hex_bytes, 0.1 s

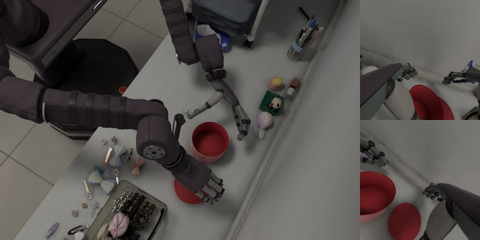R 50 816 160, -4 100 2, 88 4 -47, 114, tips 15 -40 128, 21 124 131, 4 124 131, -12 125 126, -30 122 111. L 121 809 302, -37 43 -83, -91 0 40, 114, tips 15 39 129, 21 -123 132, 4 -124 132, -13 -124 127, -29 -121 112. Camera 913, 2 93 38, 100 -2 0

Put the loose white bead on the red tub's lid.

8038007FA8008008000008008008008008008008008008008008008008008008008AA7737798377BF7ED000800800800800800800800800800800800800800800800
